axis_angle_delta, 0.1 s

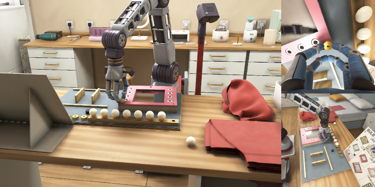R 744 -182 870, 0 0 -100, 96 -29 0, 19, tips 19 -17 146, 18 18 147, -18 5 142, -18 -7 143. Base. Camera 1786 86 1314, -92 -15 -37, -15 99 -2

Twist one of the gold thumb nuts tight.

position: -0.8 0.4 0.0; rotation: 0.00 0.01 -1.00 29.0; gripper: 0.4; thumb: 0.0 1.4 -0.6; index: 0.0 -2.1 -0.9; middle: 0.0 -0.7 -0.3; ring: 0.0 0.8 -0.3
base: 0.0 0.0 0.0
